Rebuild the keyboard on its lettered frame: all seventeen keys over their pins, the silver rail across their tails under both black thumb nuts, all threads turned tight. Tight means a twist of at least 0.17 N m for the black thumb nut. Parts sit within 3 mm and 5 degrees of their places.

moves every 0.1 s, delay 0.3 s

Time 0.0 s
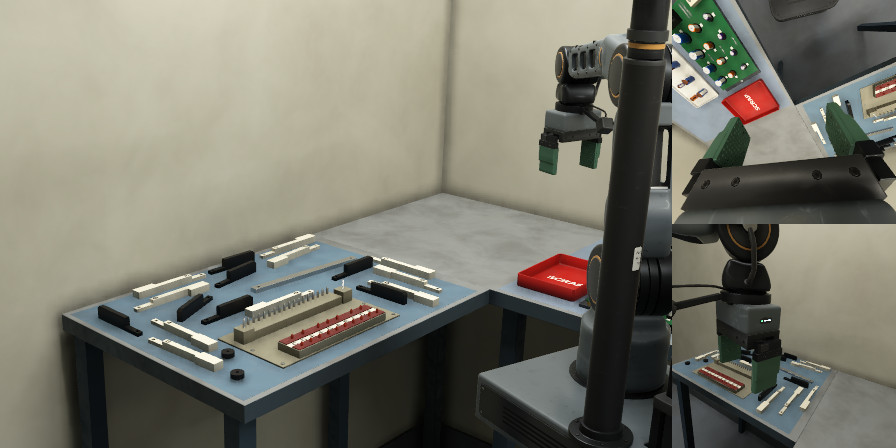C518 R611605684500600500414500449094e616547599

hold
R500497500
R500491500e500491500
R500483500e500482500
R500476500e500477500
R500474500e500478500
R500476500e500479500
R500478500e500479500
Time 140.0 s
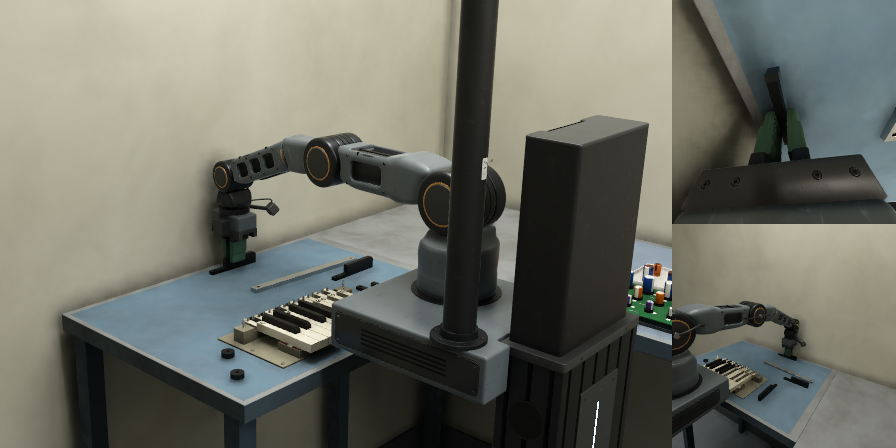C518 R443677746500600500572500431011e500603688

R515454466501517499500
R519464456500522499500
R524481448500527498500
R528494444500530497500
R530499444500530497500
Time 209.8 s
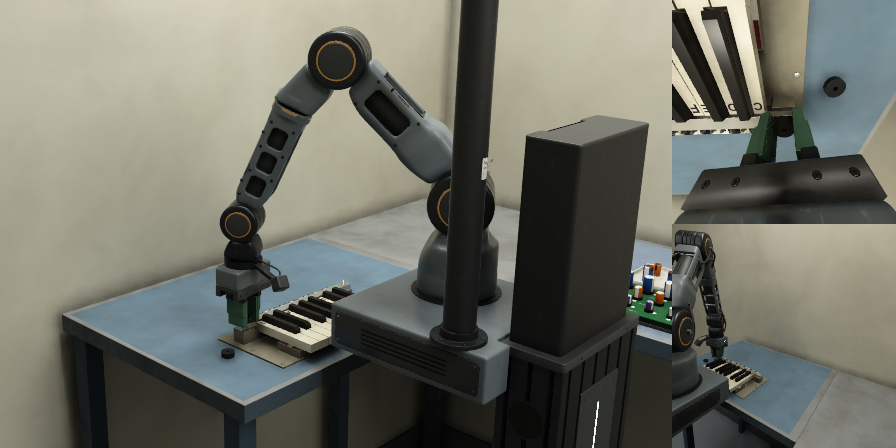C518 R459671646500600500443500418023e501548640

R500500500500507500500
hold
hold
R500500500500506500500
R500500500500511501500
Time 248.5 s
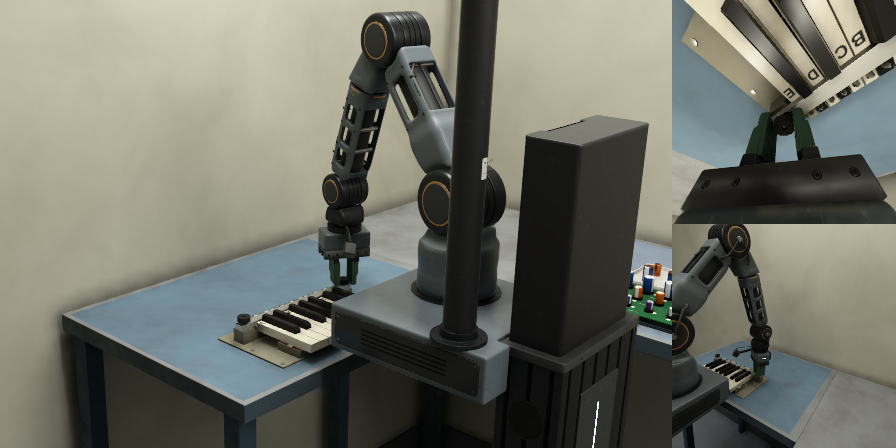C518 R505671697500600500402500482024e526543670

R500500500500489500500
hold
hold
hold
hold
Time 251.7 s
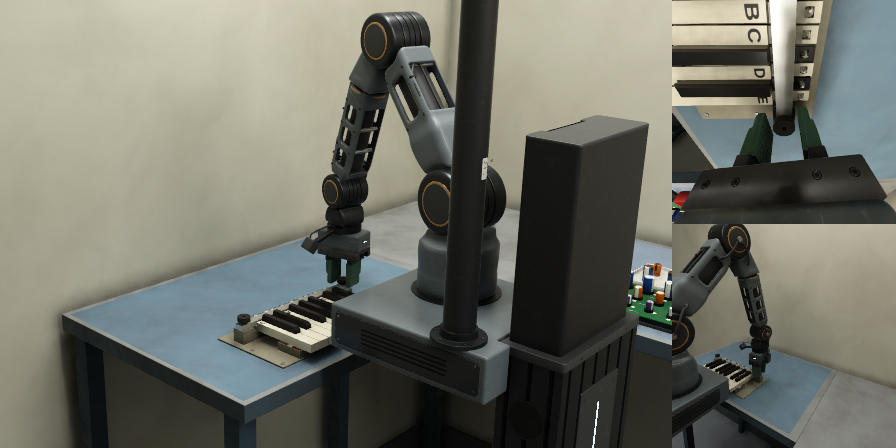C518 R505671697500600500415500552034e525543670

R500480500
R502467502
R505458505
R509452510
R513451514
R516456516
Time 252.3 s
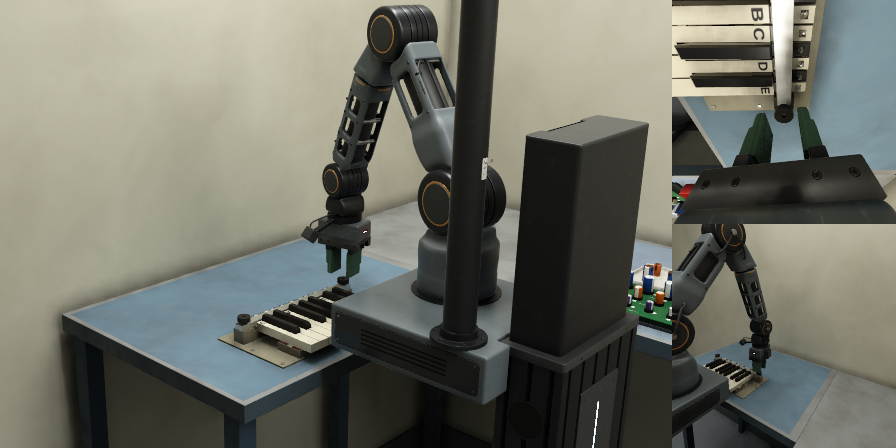C518 R505663698500600500415500553034e529539665

R515464515
R511475512
R507484508
R503493504
hold
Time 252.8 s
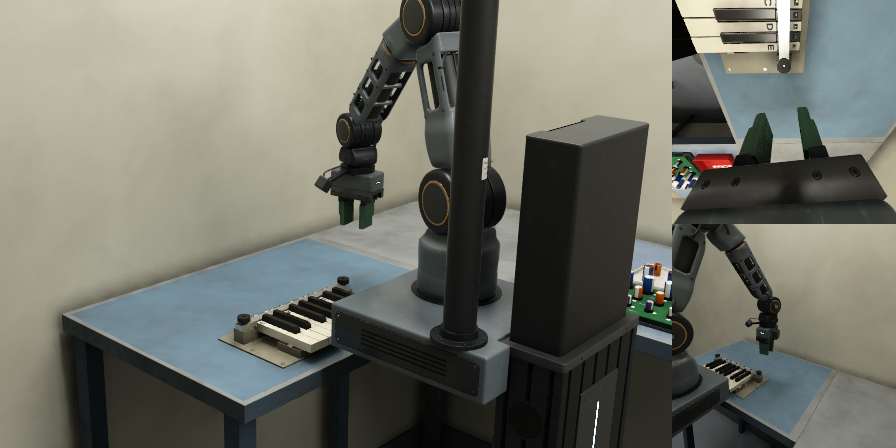C518 R511640705500600500415500553034e542530652

hold
hold
hold
hold
hold
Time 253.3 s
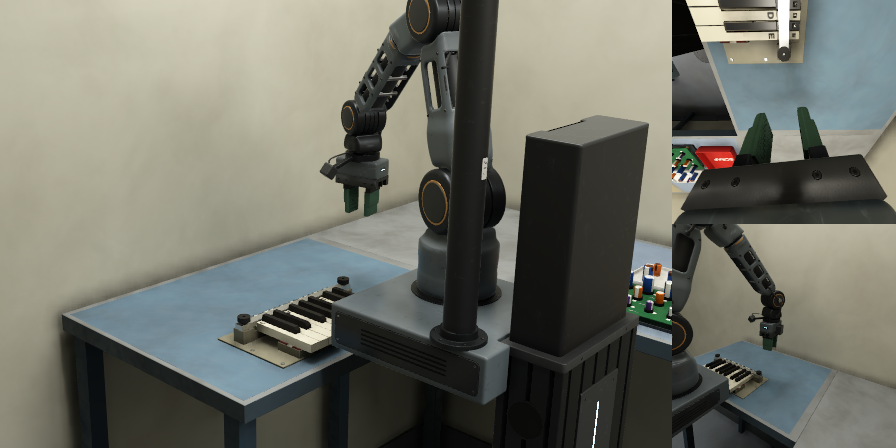C518 R513636707500600500415500553034e543530651

hold
hold
hold
hold
hold
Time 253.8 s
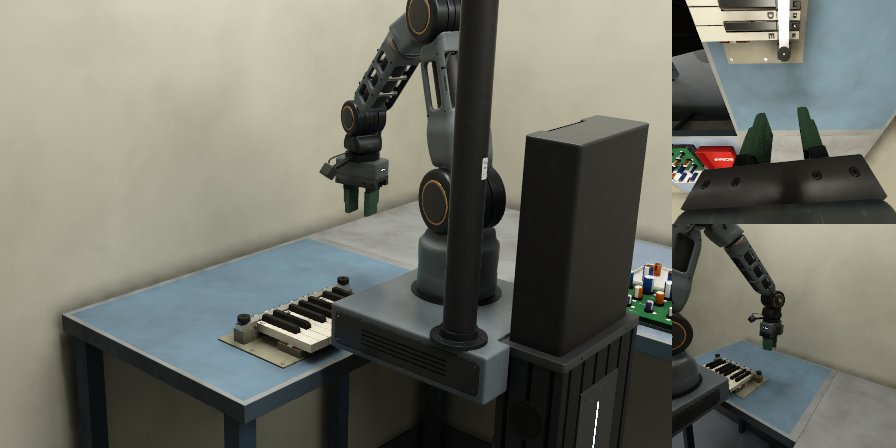C518 R513636707501600500415500553034e543530651

done
